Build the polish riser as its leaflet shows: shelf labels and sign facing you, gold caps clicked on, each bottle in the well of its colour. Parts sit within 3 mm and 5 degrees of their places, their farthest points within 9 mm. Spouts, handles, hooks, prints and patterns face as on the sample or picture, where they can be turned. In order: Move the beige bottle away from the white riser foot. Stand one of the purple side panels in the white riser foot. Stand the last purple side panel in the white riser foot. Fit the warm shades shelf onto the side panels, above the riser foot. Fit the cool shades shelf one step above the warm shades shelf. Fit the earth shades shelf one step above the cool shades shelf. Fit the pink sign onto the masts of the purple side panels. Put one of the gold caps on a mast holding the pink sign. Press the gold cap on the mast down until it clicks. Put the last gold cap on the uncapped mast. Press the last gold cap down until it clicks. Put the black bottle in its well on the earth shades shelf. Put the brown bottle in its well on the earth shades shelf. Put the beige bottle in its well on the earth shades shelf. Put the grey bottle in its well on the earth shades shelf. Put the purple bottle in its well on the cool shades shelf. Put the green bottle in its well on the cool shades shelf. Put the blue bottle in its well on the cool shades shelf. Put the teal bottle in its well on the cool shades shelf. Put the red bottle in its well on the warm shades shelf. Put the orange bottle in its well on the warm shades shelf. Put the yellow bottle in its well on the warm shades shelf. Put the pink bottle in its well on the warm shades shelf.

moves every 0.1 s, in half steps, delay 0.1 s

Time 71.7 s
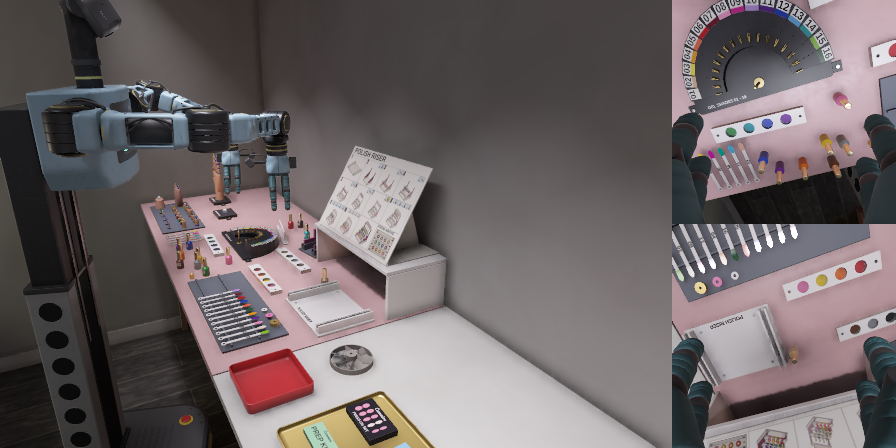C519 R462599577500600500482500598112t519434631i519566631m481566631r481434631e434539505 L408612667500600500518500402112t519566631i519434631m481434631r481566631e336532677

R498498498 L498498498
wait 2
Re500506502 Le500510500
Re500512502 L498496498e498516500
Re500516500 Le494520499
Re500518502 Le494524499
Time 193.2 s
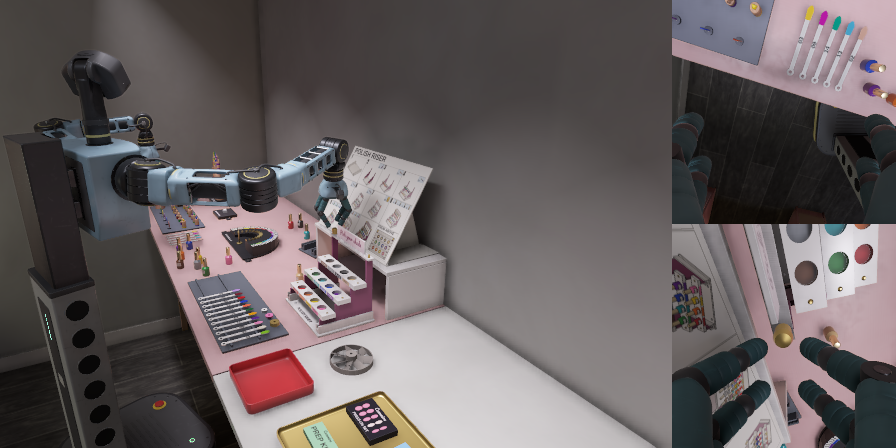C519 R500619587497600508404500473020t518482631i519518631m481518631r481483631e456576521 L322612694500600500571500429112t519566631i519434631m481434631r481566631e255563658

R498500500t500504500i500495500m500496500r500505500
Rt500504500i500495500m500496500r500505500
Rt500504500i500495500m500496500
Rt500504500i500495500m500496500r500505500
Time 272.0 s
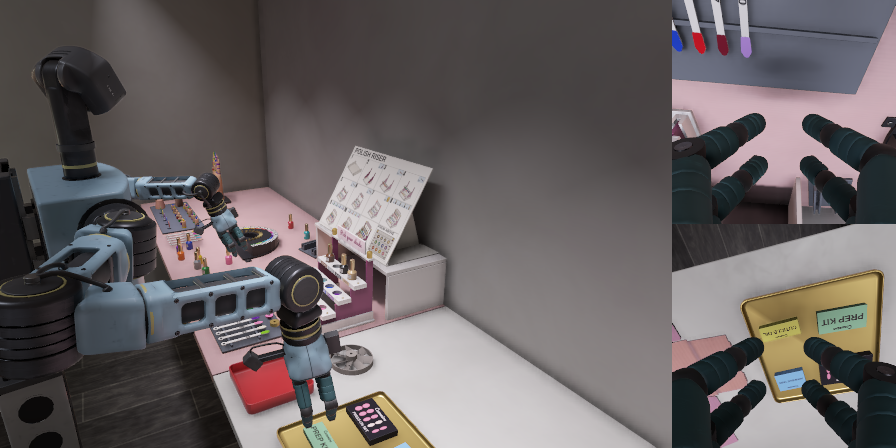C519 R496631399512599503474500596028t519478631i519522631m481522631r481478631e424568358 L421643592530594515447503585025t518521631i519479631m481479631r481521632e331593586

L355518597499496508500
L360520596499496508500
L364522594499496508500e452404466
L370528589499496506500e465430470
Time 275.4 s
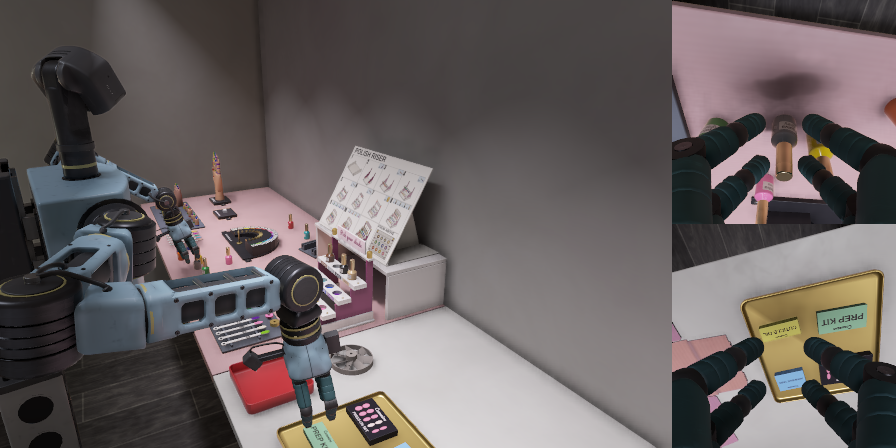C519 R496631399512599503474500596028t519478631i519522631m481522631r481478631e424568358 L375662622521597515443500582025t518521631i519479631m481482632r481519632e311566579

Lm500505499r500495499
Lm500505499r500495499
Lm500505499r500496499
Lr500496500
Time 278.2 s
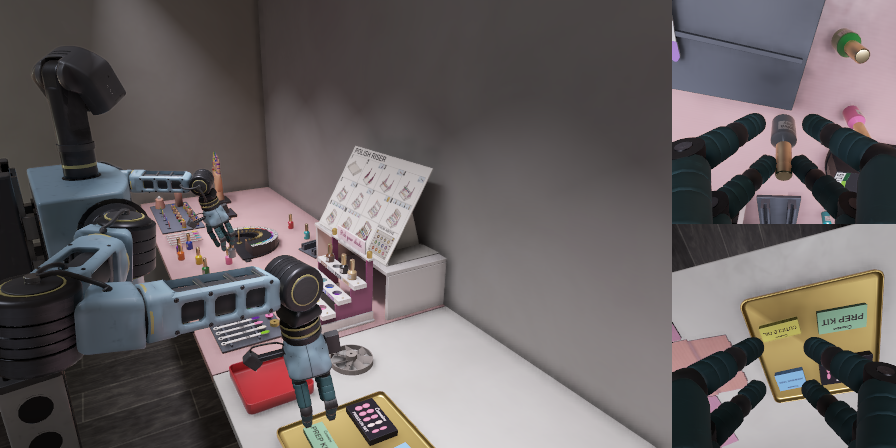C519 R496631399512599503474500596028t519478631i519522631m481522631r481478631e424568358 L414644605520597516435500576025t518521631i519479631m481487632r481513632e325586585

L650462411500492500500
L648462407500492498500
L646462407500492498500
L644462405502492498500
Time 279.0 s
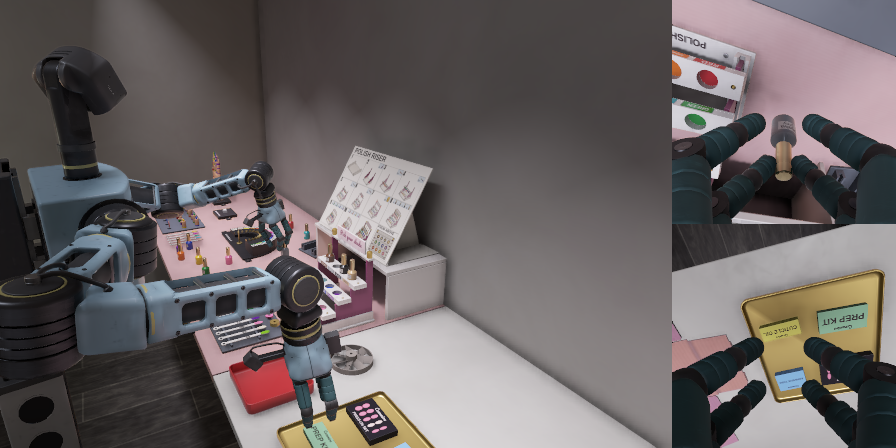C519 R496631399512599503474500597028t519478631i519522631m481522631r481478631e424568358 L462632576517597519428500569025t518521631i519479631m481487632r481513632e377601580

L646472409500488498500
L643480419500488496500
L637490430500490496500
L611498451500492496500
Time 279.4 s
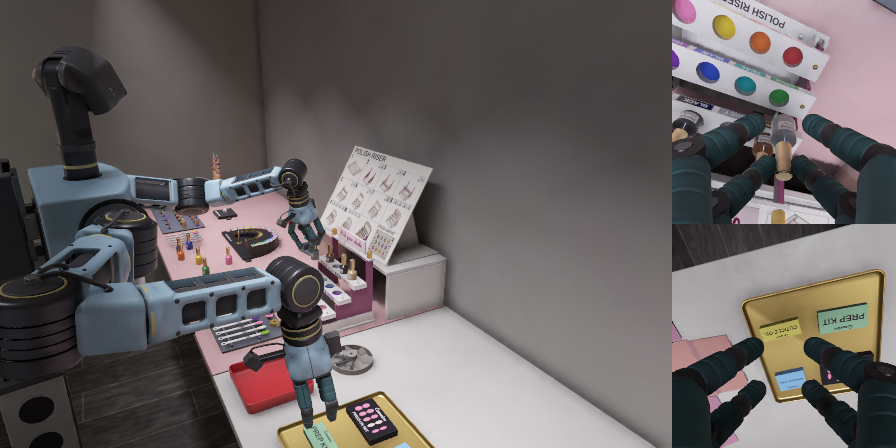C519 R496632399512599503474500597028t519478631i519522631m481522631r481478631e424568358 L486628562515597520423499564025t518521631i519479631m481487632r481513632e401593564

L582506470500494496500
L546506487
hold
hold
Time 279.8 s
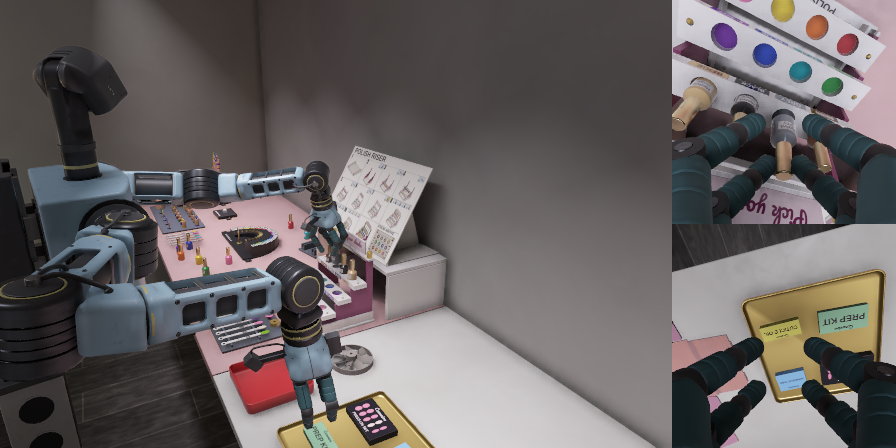C519 R496632398512599503474500597028t519478631i519522631m481522631r481478631e424568358 L500628556515597520421500561025t518521631i519479631m481487632r481513632e414582546

hold
hold
hold
hold
hold
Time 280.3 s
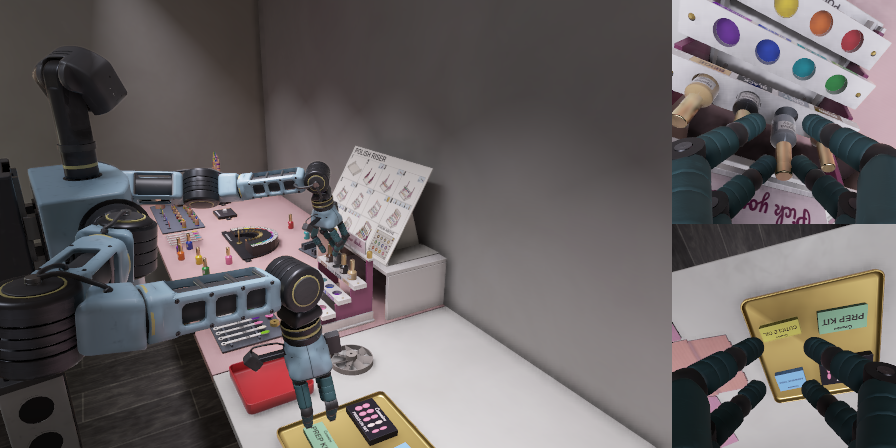C519 R496631399512599503474500596028t519478631i519522631m481522631r481478631e424568358 L500629556516597520421501561025t518521631i519479631m481487632r481513632e415582545

L494500501
hold
L494500501
hold
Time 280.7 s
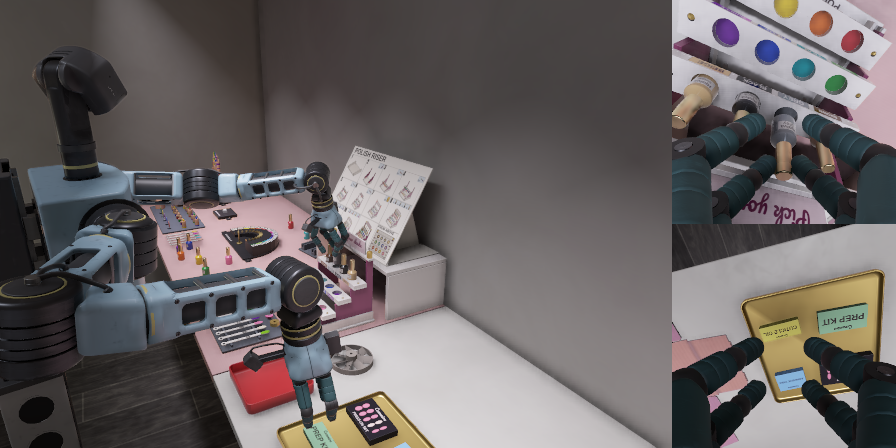C519 R496631399512599503474500596028t519478631i519522631m481522631r481478631e424568358 L500629556516597520421501561025t518521631i519479631m481487632r481513632e414582545

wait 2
L494504503502502502500
L494510503
L494516503502502502500
L496518502
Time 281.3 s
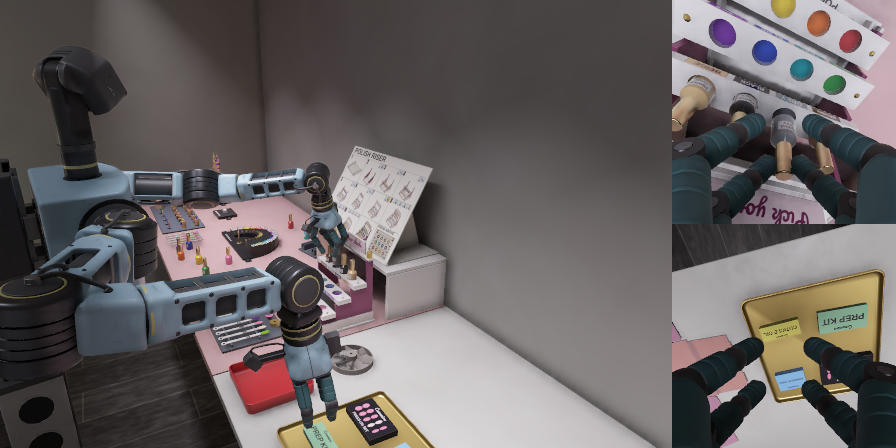C519 R496631399512599503474500596028t519478631i519522631m481522631r481478631e424568358 L500630557516597521421500561025t518521631i519479631m481487632r481513632e414582545

L496518502
L496518500
L496512500
hold
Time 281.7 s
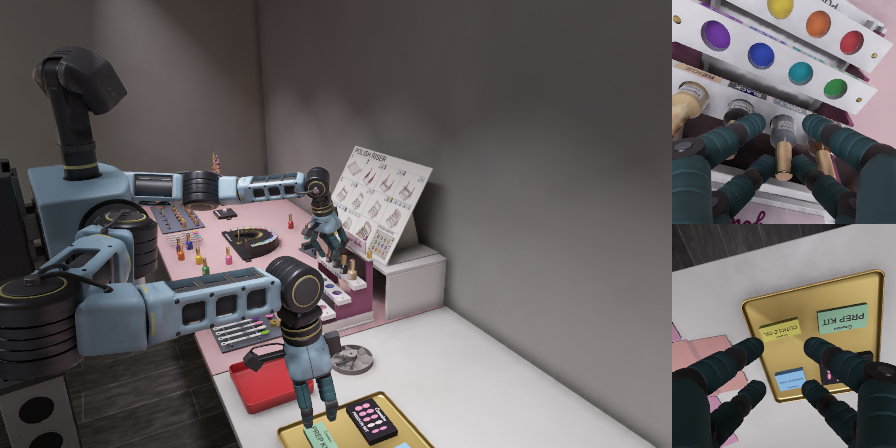C519 R496631399512599503474500596028t519478631i519522631m481522631r481478631e424568358 L500633557515597521421499562025t518521631i519479631m481487632r481513632e414584545

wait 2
L496500500m500502499r500498499
Lm500501500r500499500
Lt500501500i500499500m500499500r500501500
Lt500504500i500496500m500497500r500503500
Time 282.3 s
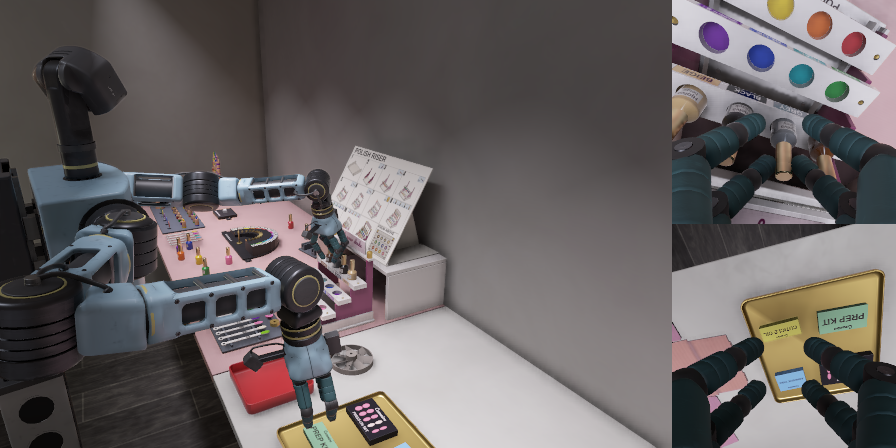C519 R496631399512599503474500596028t519478631i519522631m481522631r481478631e424568358 L500634557515597521421499562025t518521631i519479631m481486632r481514633e414584544

Lt500501500i500499500
Lt500499500i500501500
L496498502m500493499r500507499
Lm500494499r500506499
Lm500496499r500504499
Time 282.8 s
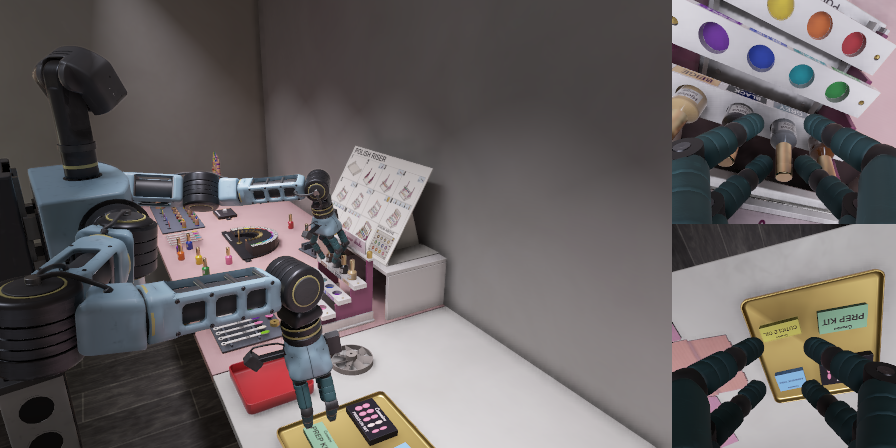C519 R496631399512599503474500596028t519478631i519522631m481522631r481478631e424568358 L500634557515597521421499562027t518521631i519478631m481483632r481517632e414584544

L496496500
L496482500
L494466501
L479462508500504500500
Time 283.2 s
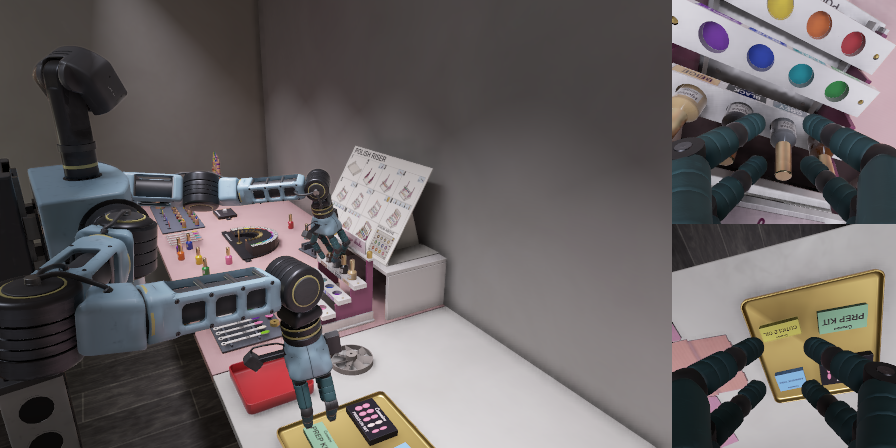C519 R496631399512599503474500596028t519478631i519522631m481522631r481478631e424568358 L500633557515597521421499562026t518521631i519479631m481479631r481521631e414584544

L456470517500506500500
L417484540500510500500
L382494562500512500500
L355504583500512500500
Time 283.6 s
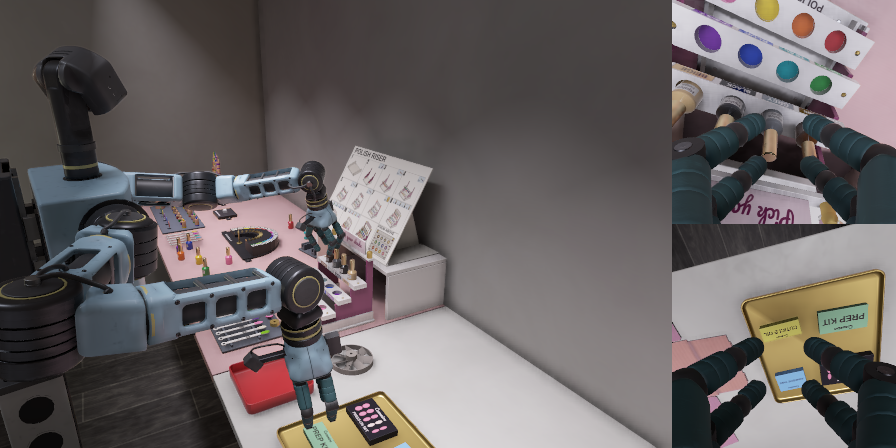C519 R496632398512599503474500596028t519478631i519522631m481522631r481478631e424568358 L495628559516596521423499564026t518521631i519479631m481479631r481521631e410587554

L342512594500512502500
L339518599500512502500
L338522603500512504500
L340526606500510504500
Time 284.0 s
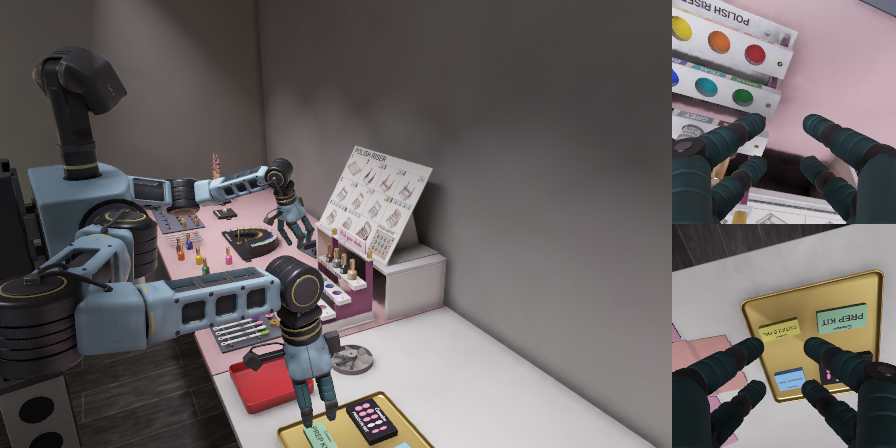C519 R496631399512599503474500596028t519478631i519522631m481522631r481478631e424568358 L472629573519596520428500569026t518521631i519479631m481479631r481521631e389597575

L340526606498510502500
L342526606498510502500
L342526606500510502500
L342526606500510502500
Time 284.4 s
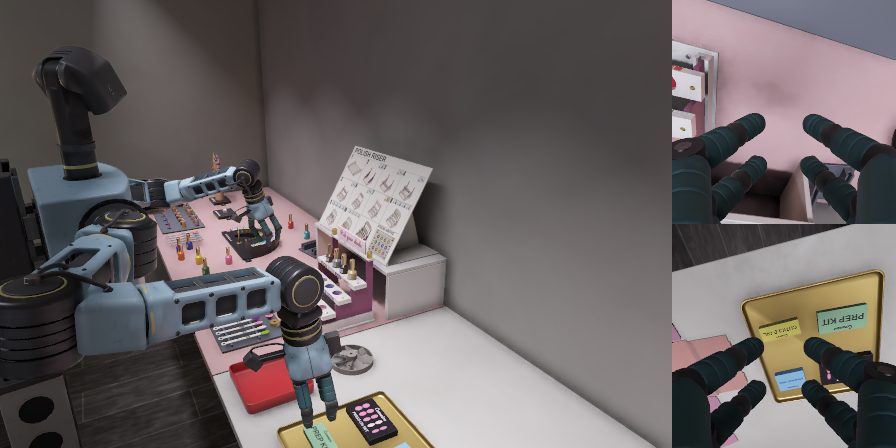C519 R496631399512599503474500596028t519478631i519522631m481522631r481478631e424568358 L447634590520596518432500573026t518521631i519479631m481479631r481521631e362599585

L342526606500512502500
L344526606500512502500
L346524604500512502500
L346524604500512500500
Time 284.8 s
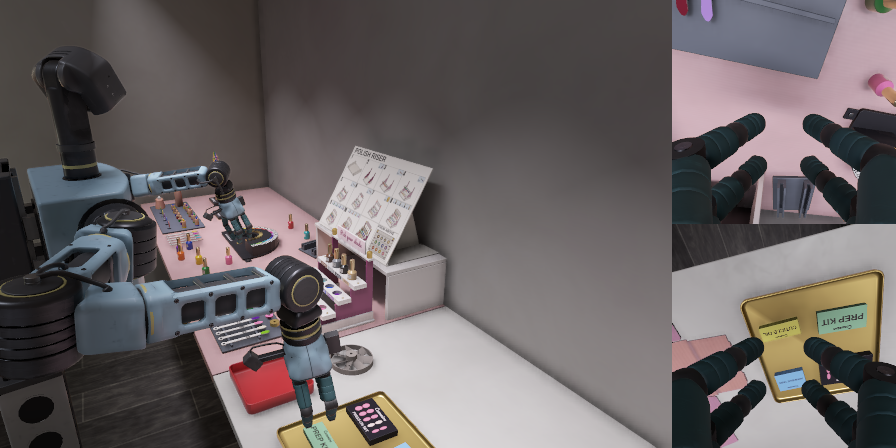C519 R496631399512599503474500596028t519478631i519522631m481522631r481478631e424568358 L422638607520597516437500578026t518521631i519479631m481479631r481521631e335592587

L346522604502512500500
L346522606502512500500
L346522606502512500500
L348522605500512500500
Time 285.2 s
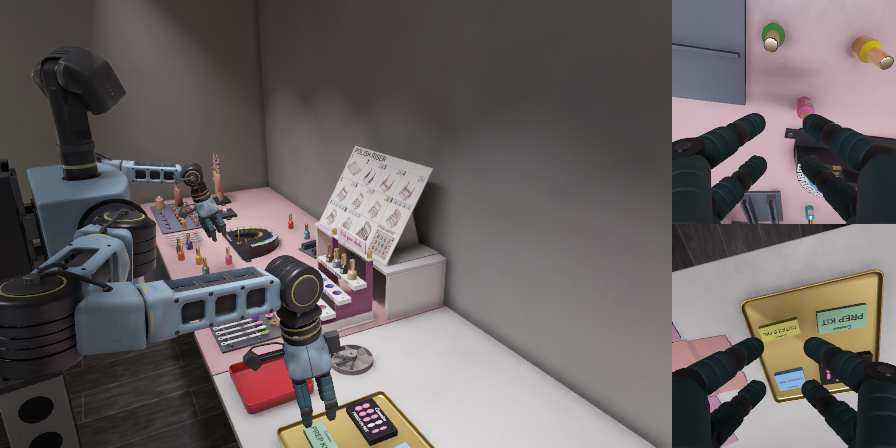C519 R496631399512599503474500596028t519478631i519522631m481522631r481478631e424568358 L397643624521597515443500582026t518521631i519479631m481479631r481521631e317576583

L351524603500514500500
L353526599502514502500
L358528596502514502500
L366530589502512502500
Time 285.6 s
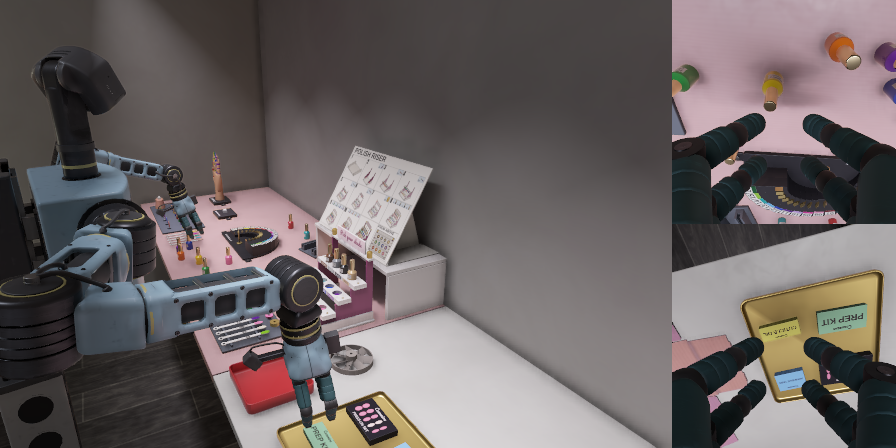C519 R496631399512599503474500596028t519478631i519522631m481522631r481478631e424568358 L373647641523597512449501586026t518521631i519479631m481479631r481521631e313568580

L378530578502512500500
L404530559502510500500
L431528538
L461520520502504502500
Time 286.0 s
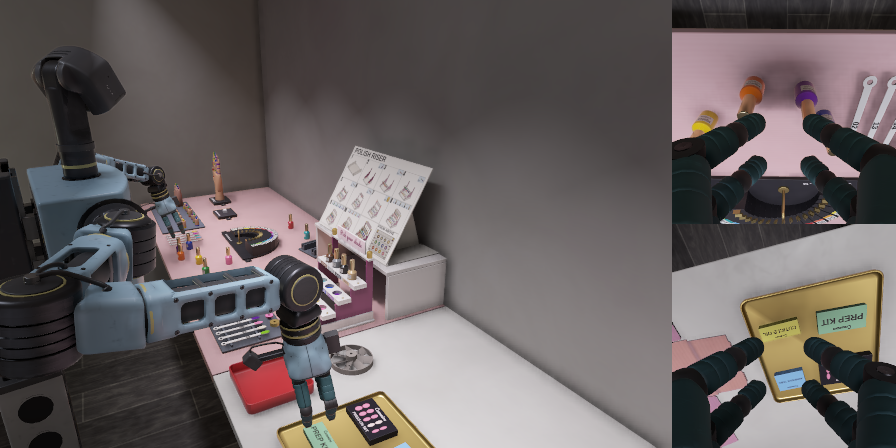C519 R496631399512599503474500596028t519478631i519522631m481522631r481478631e424568358 L353652655524596511455501589026t518521631i519479631m481479631r481521631e314572581

hold
hold
hold
hold
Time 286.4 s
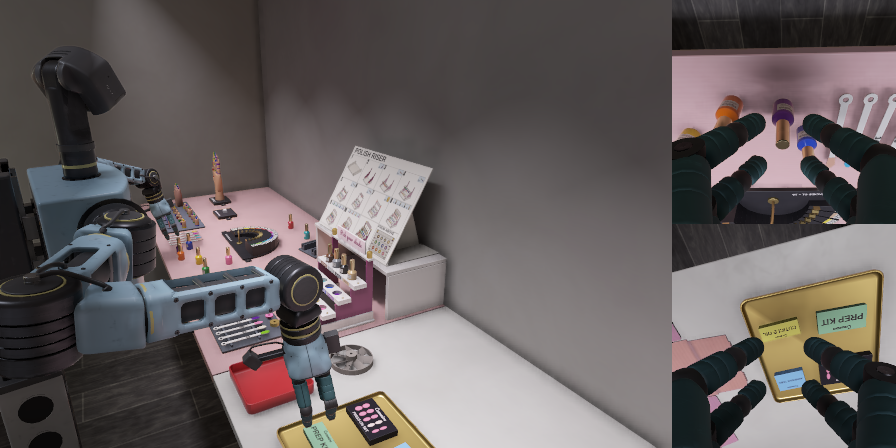C519 R496631399512599503474500596028t519478631i519522631m481522631r481478631e424568358 L348654657523597512456500590026t518521631i519479631m481479631r481521631e315574582

hold
hold
L502498498
L504498497
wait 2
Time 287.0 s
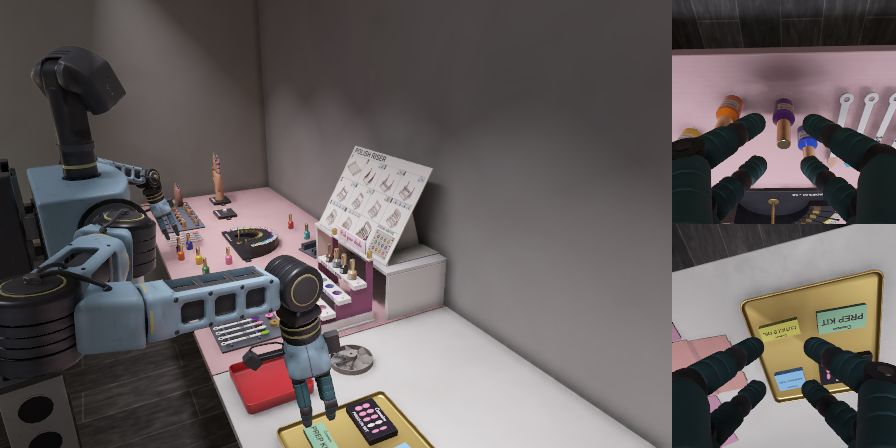C519 R496631399512599503474500596028t519478631i519522631m481522631r481478631e424568358 L348654657523597512456500590026t518521631i519479631m481479631r481521631e315574582

hold
hold
L498518500500506500500
L498536502500512500500
L498546502
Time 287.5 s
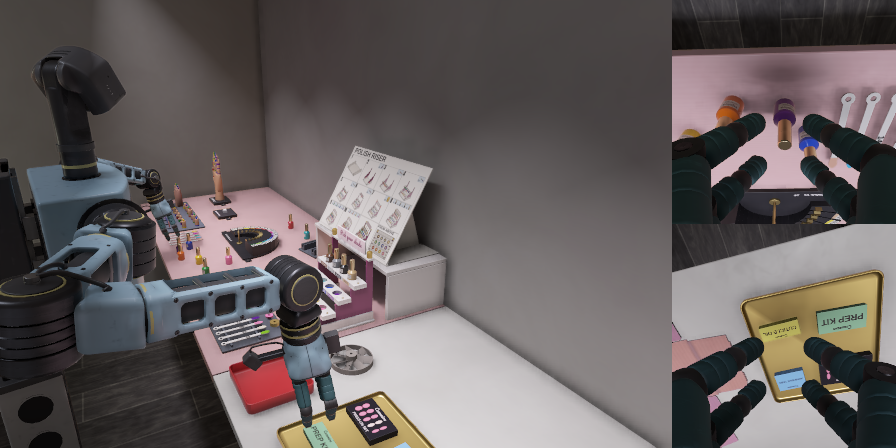C519 R496631399512599503474500596028t519478631i519522631m481522631r481478631e424568358 L349655657523597511457500591026t518521631i519479631m481479631r481521631e315575582

L498542502
L498528500500502500500
hold
hold
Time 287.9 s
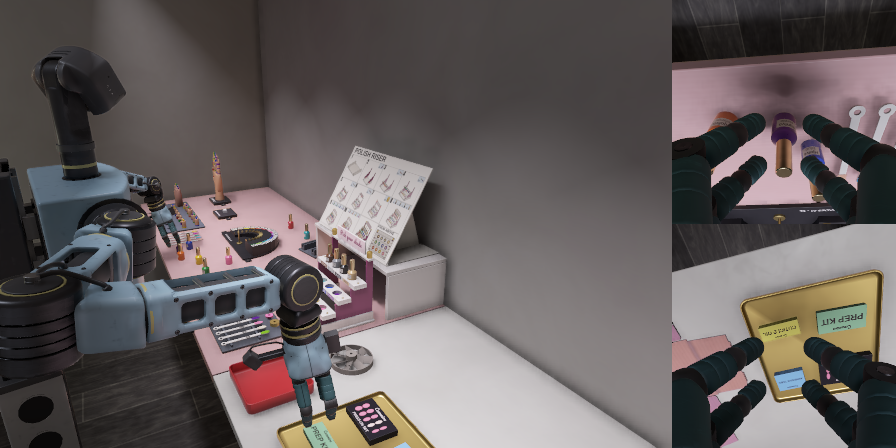C519 R496631399512599503474500596028t519478631i519522631m481522631r481478631e424568358 L348662657524597510461500592026t518521631i519479631m481479631r481521631e318580583

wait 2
Lm500503501r500497501
hold
Lr500497501
Lm500504500r500495500
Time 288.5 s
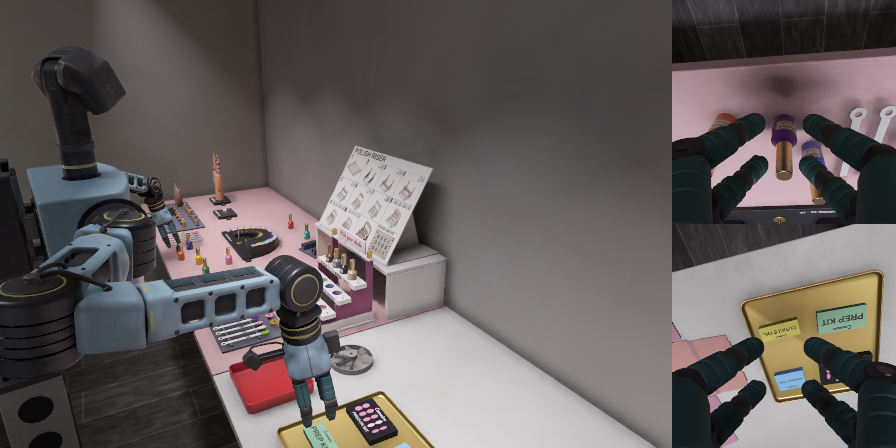C519 R496631399512599503474500596028t519478631i519522631m481522631r481478631e424568358 L348662657524597510461500592026t518521631i519479631m481481632r481519632e318580583

Lm500505500r500495499
Lm500505499r500494499
Lm500505499r500495499
Lm500504499
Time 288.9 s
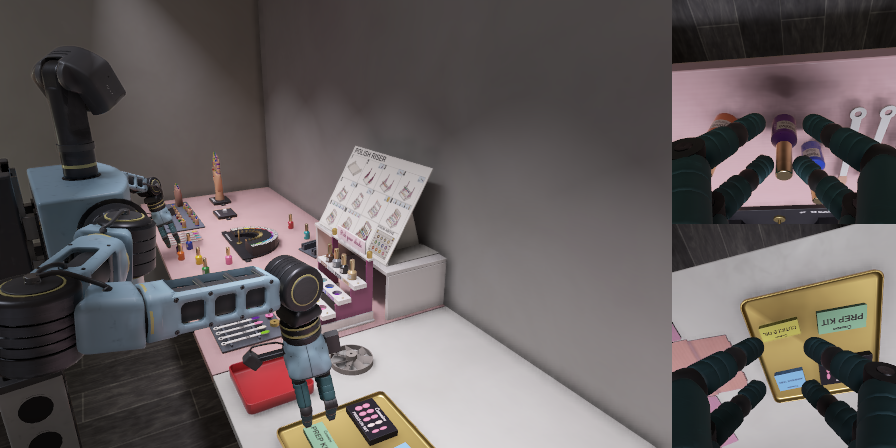C519 R496631399512599503474500596028t519478631i519522631m481522631r481478631e424568358 L348662657524597510461500592026t518521631i519479631m481485632r481514632e318580583

Lm500505499r500496499
Lm500505499r500494498
Lm500506499r500493498
Lm500506498
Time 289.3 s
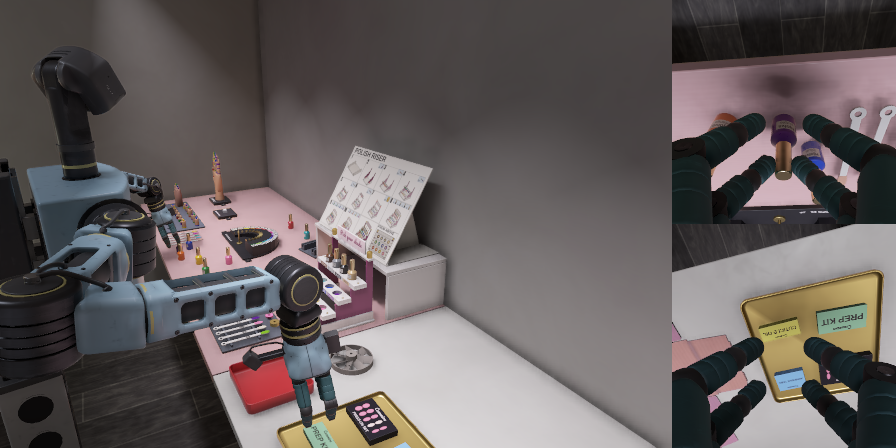C519 R496631399512599503474500596028t519478631i519522631m481522631r481478631e424568358 L348662657524597510461500592026t518521631i519479631m481487632r481513632e318580583

Lm500507497r500493497
hold
L504490498
L513474495
L532456488
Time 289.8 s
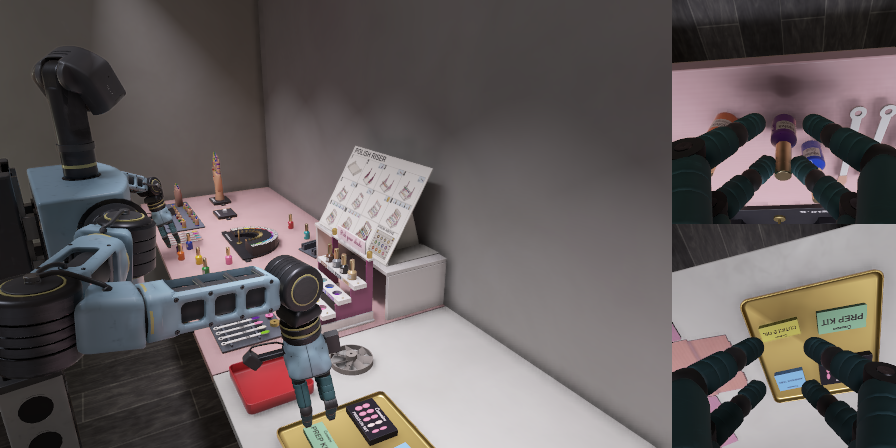C519 R496631399512599503474500596028t519478631i519522631m481522631r481478631e424568358 L349662657524597510461500592026t518521631i519479631m481487632r481512631e318580583

L553444476500498500500
L573442464500496500500
L584444456500494500500
L580454455
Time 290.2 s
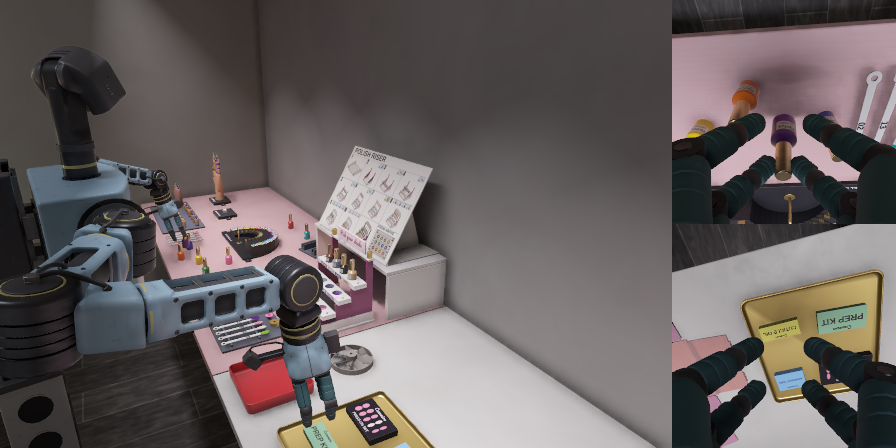C519 R496631399512599503474500596028t519478631i519522631m481522631r481478631e424568358 L357654654523597511460500592026t518521631i519479631m481487632r481512631e316575582

L565466462498496498500
L541478475
L522488487
hold
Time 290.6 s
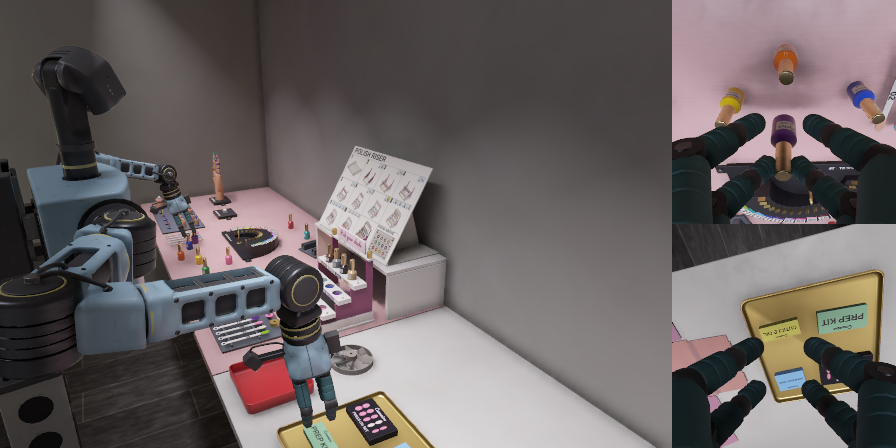C519 R496631399512599503474500596028t519478631i519522631m481522631r481478631e424568358 L367648648523597511458500591026t518521631i519479631m481487632r481512631e314572582

L502498496
hold
hold
L525492479
L556484456502498500500
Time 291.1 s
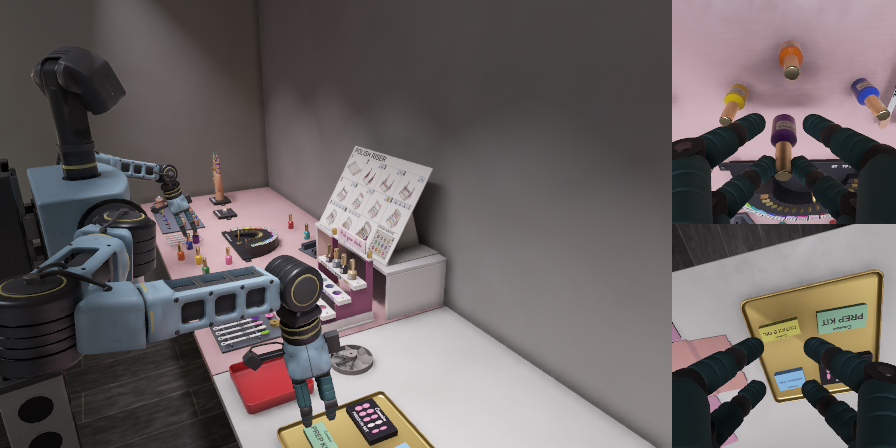C519 R496631399512599503474500596028t519478631i519522631m481522631r481478631e424568358 L368648648524597510458500591026t518521631i519479631m481487632r481512631e314572582

L591476426502496500500
L616472405500494500500
L632472389500494500500
L637474384500494498500
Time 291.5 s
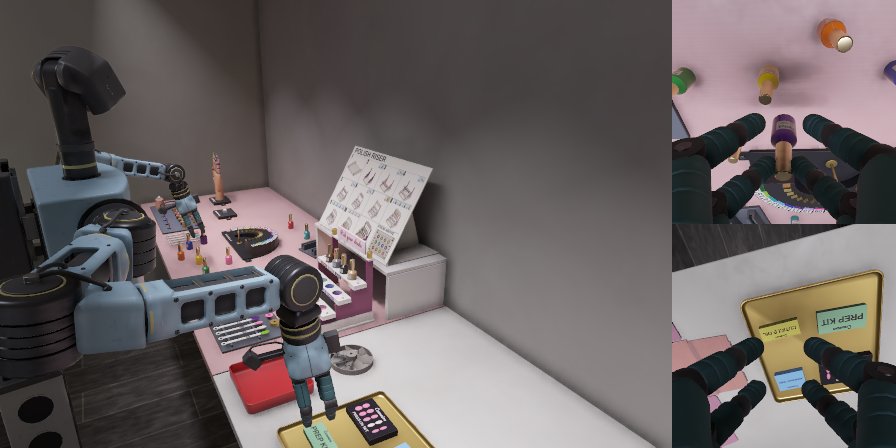C519 R496631399512599503474500597028t519478631i519522631m481522631r481478631e424568358 L380645639523597512456500590026t518521631i519479631m481487632r481512631e314571581

L637478380500494498500
L635480379500494498500
L636482377498494498500e572582523
L636482377498494498500e594584521
